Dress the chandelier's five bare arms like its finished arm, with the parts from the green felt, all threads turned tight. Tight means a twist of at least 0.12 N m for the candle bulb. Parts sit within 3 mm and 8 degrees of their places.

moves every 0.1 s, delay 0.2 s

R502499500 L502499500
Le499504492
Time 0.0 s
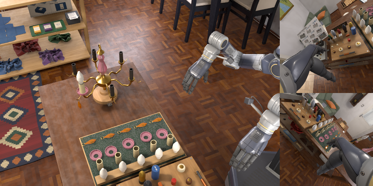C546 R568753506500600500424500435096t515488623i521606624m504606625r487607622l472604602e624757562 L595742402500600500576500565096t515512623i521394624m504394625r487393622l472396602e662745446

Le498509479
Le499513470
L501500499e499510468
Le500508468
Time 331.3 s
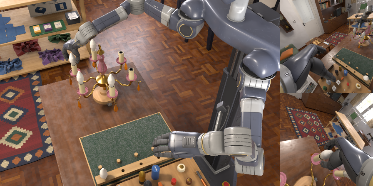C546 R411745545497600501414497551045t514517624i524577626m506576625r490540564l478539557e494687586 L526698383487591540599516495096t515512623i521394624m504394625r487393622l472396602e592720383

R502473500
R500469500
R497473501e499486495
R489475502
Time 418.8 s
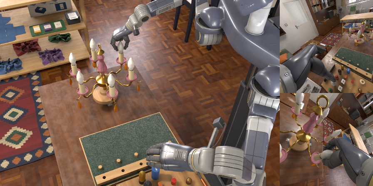C546 R472746571499600504400499506026t510526624i524566625m506568625r490540560l479539555e567674601 L522698373493591541597516480096t515512623i521394624m504394625r487393622l472396602e586720363

hold
hold
Rt512522493r499501499l500501499
Rt506510498i499496499m499494498
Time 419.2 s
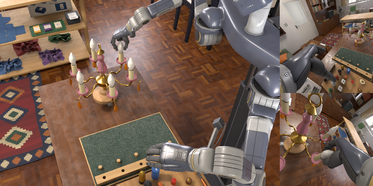C546 R472746571499600504402498520025t510526624i524565625m507568625r491541557l479540552e566675601 L522698373493591541597516480096t515512623i521394624m504394625r487393622l472396602e586720363

Rt499500500i500499500m500501500r500500501l500500501
Rt499498500i500501500m500502500r501499501l500499501
Rt499498500i500502500m501503500
Rt500497500i500503500m500504500
Rt501493500i499509500m500507500r500500502l500500502
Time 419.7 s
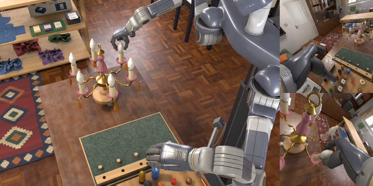C546 R472746571499600504402498521029t511524624i525567626m507569626r490541557l478541552e566675601 L522698373493591541597516480096t515512623i521394624m504394625r487393622l472396602e586720363

Rt503494500m499505500r499500504l501498503
Rt503496500i499505500l501499505
Rt503499500r499501504
Rr500501503l500500503
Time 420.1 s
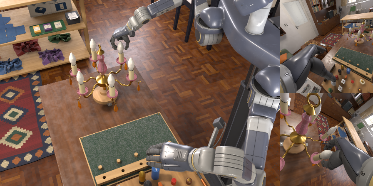C546 R472745571499600504402498521042t512518624i524575626m507576625r491540560l478540554e566675601 L522698373493591541597516480096t515512623i521394624m504394625r487393622l472396602e586720363

Rr500500502
R502498500r500500502l500500502
R501495500
R501491500i500501500m500501500r500500501e501503501
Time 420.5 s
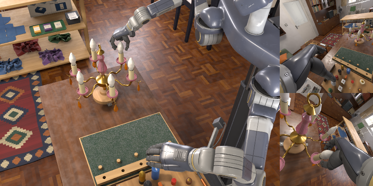C546 R472746571499600504402498521044t515517624i524576626m506576626r490541564l479539558e566675601 L522698373493591542597516480096t515512623i521394624m504394625r487393622l472396602e586720363

R501482500t500491500i500509500m500509500r500499501e502500500
R501471500t500483500i500518500m500517500e503500500
R502464500t500484500m500515500e504506502
R504461501e504506502
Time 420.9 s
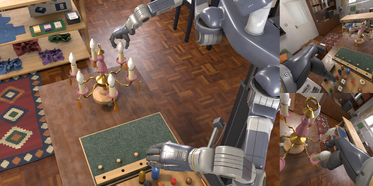C546 R472741571499600504402498521049t515515624i524579626m506579626r490541565l478539560e567675601 L522698373493591541597516480096t515512623i521394624m504394625r487393622l472396602e586720363

R507461503500496500500e507500500
R511462504500490500500e513506502
R517464507500487500500e516513503
R522467509500485499500e517519504
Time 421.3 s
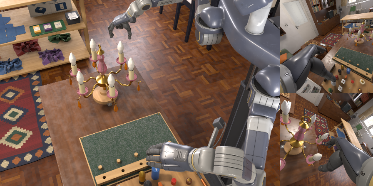C546 R473725571499600504402498518080t515499624i524594626m506594626r490540566l479539560e570676601 L522698373493591541597516480096t515512623i521394624m504394625r487393622l472396602e586720363

R527476511500484499500e510543505
R532488514500485500500e501565502
R533501515500486500500e498570496
R531513513500488499500e496564490
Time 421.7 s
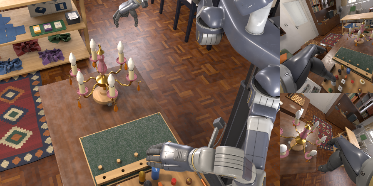C546 R482710575498600504400498496080t514499624i524594626m506594626r490540566l479539560e577688603 L522698372493591542597516480096t515512623i521394624m504394625r487393622l472396602e586720363

R524516510500492499500e497547489
R516511506e497530491
R510505503e496515495
R504502500500500499500
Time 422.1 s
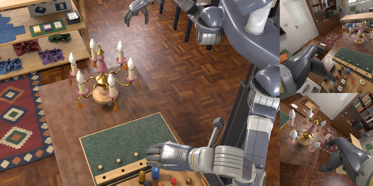C546 R495714581496600503402497478080t514499624i524594626m506594626r490540566l479539560e577715600 L522698373493591541597516480096t515512623i521394624m504394625r487393622l472396602e586720363

hold
R501500500
hold
hold
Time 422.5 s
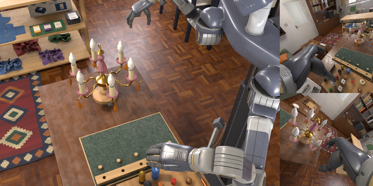C546 R497715582497600503402498478080t514499624i524594626m506594626r490540566l479539560e576719599 L522698373493591541597516480096t515512623i521394624m504394625r487393622l472396602e586720363

hold
R501500500
hold
hold
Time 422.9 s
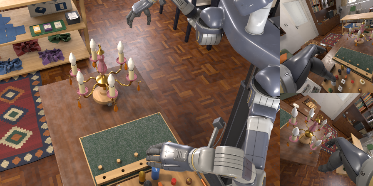C546 R497715582497600503402498478080t514499624i524594626m506594626r490540566l479539560e576719599 L522698373493591541597516480096t515512623i521394624m504394625r487393622l472396602e586720363

R501500500
hold
hold
hold
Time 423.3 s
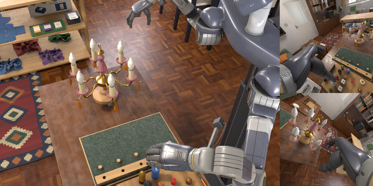C546 R497716582497600503402498478080t514499624i524594626m506594626r490540566l479539560e576719599 L522698373493591541597516480096t515512623i521394624m504394625r487393622l472396602e586720363

done
